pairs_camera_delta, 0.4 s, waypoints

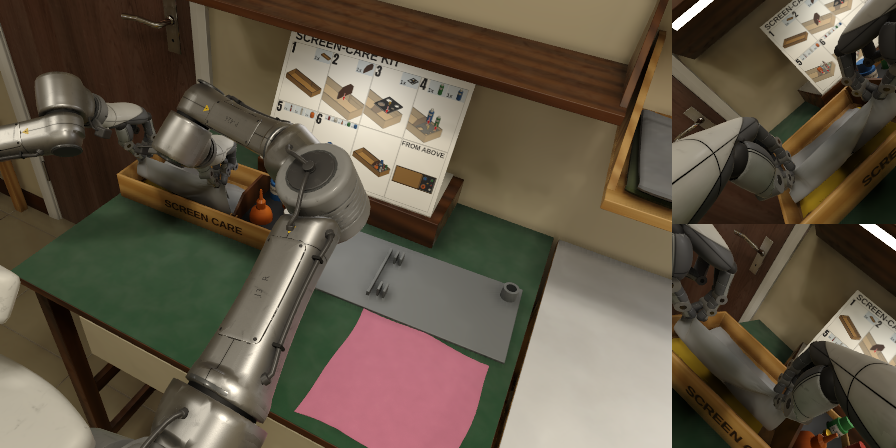R -245 -88 1129, -1 64 76, 27 -73 62, 0, tips 18 47 132, 25 62 134, 7 60 134, -11 46 60. L -418 -154 1175, -1 64 76, -55 63 -54, 0, tips 18 -46 133, 26 -60 135, 6 -58 134, -11 -46 60. Base. Camera 800, 9 -75 -65

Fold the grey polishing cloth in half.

R: position x=+7 y=-5 z=+21 rotation rx=+1.0 ry=+0.4 rz=-0.3 grip=+1 thumb thumb_x=+0 thumb_y=+8 thumb_z=-3 index index_x=-1 index_y=-4 index_z=-2 middle middle_x=+0 middle_y=-4 middle_z=-2 ring ring_x=+0 ring_y=+0 ring_z=+1 | L: position x=+7 y=-5 z=+23 rotation rx=+0.8 ry=+0.3 rz=-0.2 grip=+1 thumb thumb_x=+1 thumb_y=-10 thumb_z=-3 index index_x=-2 index_y=+7 index_z=-2 middle middle_x=+0 middle_y=+3 middle_z=-2 ring ring_x=+0 ring_y=+0 ring_z=+1 | base forward=+0 left=+0 turn_left=+0.0
